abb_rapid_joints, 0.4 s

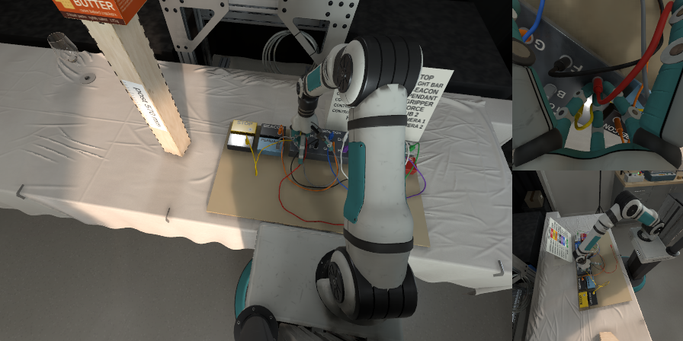R joints -13 48 93 -3 49 -57, 580 106 82, -16 -8 -98, 30 95 -13, 81, tips 0 -118 127, 112 -37 129, 10 6 147, -9 13 146, -9 -5 147. Torso joints 663. Base. Camera 5 199 870, 46 8 -88, 17 -99 0
MoveAbsJ [-12.5,47.7,93.1,-3.2,49.3,-57.2], vmax, fine, tool0;
g_MoveTo 81.5;
Set_thumb [0.0,-118.3,126.9];
Set_index [111.8,-36.6,129.0];
Set_middle [10.3,5.9,146.7];
Set_ring [-9.4,12.9,146.0];
Set_little [-9.2,-4.8,146.6];
Set_torso [662.6];
Set_base [0.0,0.0,0.0];

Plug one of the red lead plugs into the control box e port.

MoveAbsJ [-12.4,47.6,93.5,-3.2,49.2,-57.3], vmax, fine, tool0;
g_MoveTo 66.0;
Set_thumb [0.0,-118.3,126.6];
Set_index [111.6,-36.5,129.2];
Set_middle [-1.2,-0.9,140.3];
Set_ring [-10.1,15.4,149.4];
Set_little [2.4,0.6,139.7];
Set_base [0.0,-0.1,0.0];
